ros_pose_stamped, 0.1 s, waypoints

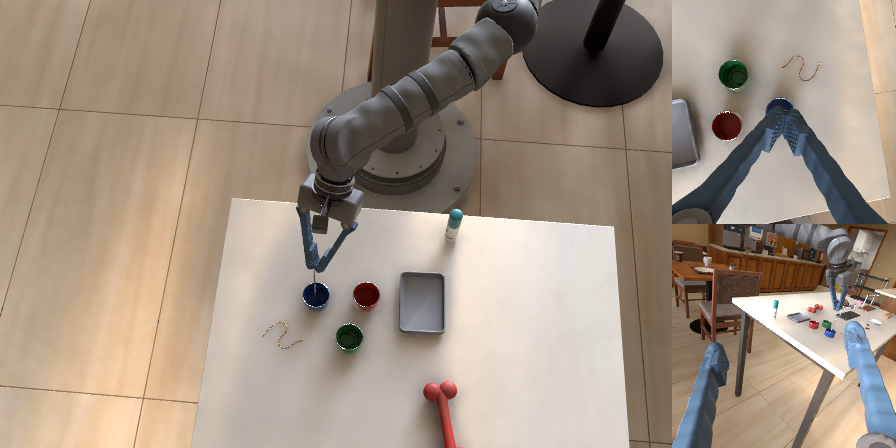R 346 -240 1067, 39 92 -7, 87 -34 36, 124. L 805 180 967, 43 3 -90, 7 -100 0, 0. Camera 1309 479 2277, -40 -21 -89, -45 89 -1
right_pose: {position: {x: 0.3463, y: -0.2401, z: 1.0666}, orientation: {x: -0.526, y: -0.508, z: -0.629, w: 0.264}}
right_gripper: {position: 0.1240}
left_pose: {position: {x: 0.8049, y: 0.1800, z: 0.9671}, orientation: {x: -0.974, y: -0.032, z: -0.223, w: 0.007}}
left_gripper: {position: 0.0000}

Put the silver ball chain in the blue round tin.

right_pose: {position: {x: 0.3462, y: -0.2401, z: 1.0667}, orientation: {x: -0.526, y: -0.508, z: -0.629, w: 0.264}}
left_pose: {position: {x: 0.8054, y: 0.1799, z: 0.9451}, orientation: {x: -0.973, y: -0.035, z: -0.226, w: 0.007}}
left_gripper: {position: 0.0003}
